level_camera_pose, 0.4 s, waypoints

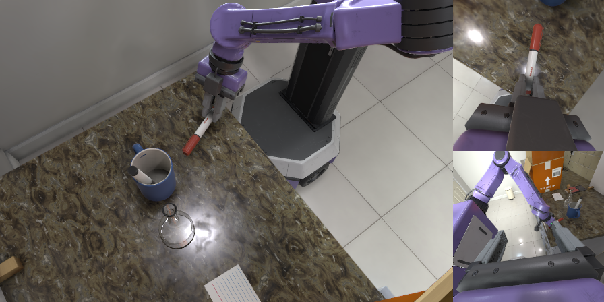R -44 407 740, 48 42 -77, -85 2 -52, 94. L -14 729 454, -20 92 -32, -87 -1 49, 15. Camera 754, 2 90 44, 100 -3 0
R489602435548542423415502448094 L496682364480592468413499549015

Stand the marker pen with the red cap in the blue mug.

L494664359472596491406474520001
